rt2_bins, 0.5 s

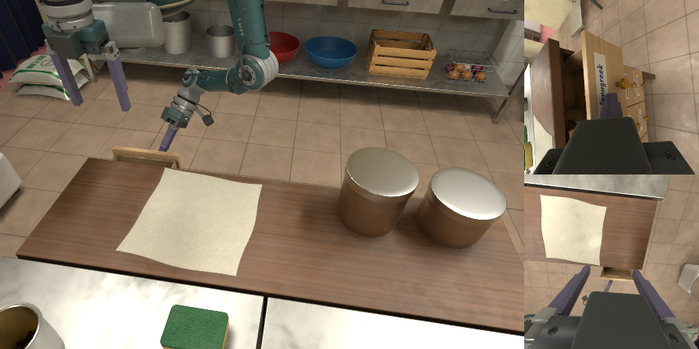R 294 17 1085, 0 0 -100, 0 -100 0, 80. L 104 -1 782, 60 -35 -72, -77 0 -64, 0. Camera 776 370 1432, -70 -9 -70, -15 99 3

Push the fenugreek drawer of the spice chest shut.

0 128 128 128 128 128 128 0 185 128 128 128 128 128 255
